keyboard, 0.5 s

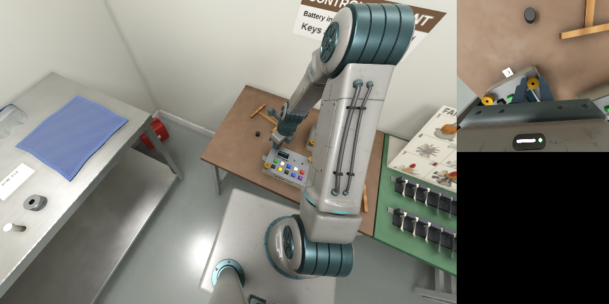R 224 721 424, 0 100 1, 76 0 65, 23. Base. Camera 784, 0 88 47, 100 0 0

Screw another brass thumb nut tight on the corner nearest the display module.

> w1 e57 x10 B 0 0 -0.1
